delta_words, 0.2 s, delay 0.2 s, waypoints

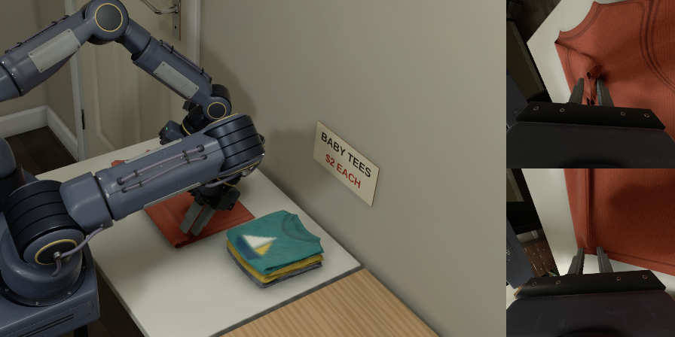R -67 1122 1275, -48 82 -32, 68 57 45, 24. L -152 1122 1479, -56 82 -10, 81 57 13, 24. Base. Camera 1152, 4 60 80, 100 -6 0

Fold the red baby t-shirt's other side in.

R right 10 up 5 away 10 tipaway 0 L right 15 up 5 away 5 tipaway 0 B500500500
